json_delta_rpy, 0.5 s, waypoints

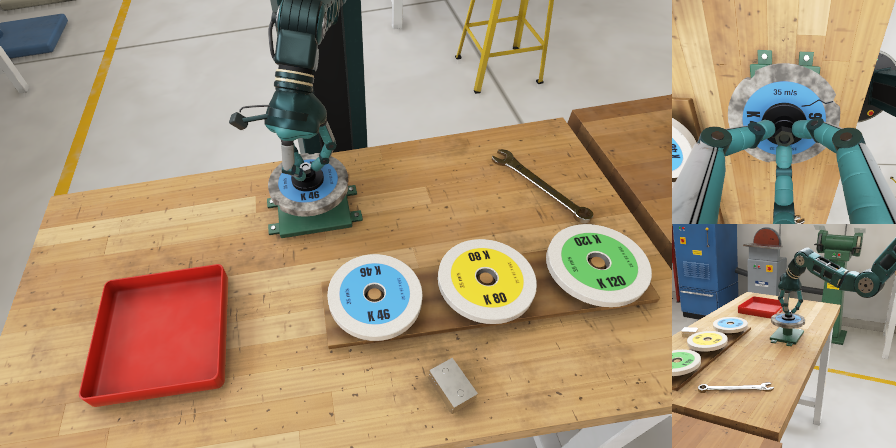R 525 -233 124, -1 0 -100, -76 65 0, 22, tips 0 -20 152, 17 10 152, -16 9 152. Base. Camera 1131 -343 697, -62 15 -77, 34 93 -9

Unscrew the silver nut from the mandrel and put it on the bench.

{"arm": {"position": {"x": 0.2, "y": 0.5, "z": 0.3}, "rotation": {"roll": -0.5, "pitch": -0.1, "yaw": -62.4}, "grip": 0.18, "thumb": {"thumb_x": 0.0, "thumb_y": -1.4, "thumb_z": 1.0}, "index": {"index_x": 1.7, "index_y": 1.4, "index_z": 1.0}, "middle": {"middle_x": -2.4, "middle_y": 1.3, "middle_z": 0.9}}, "base": {"forward": -0.1, "left": 0.0, "turn_left": 0.0}}
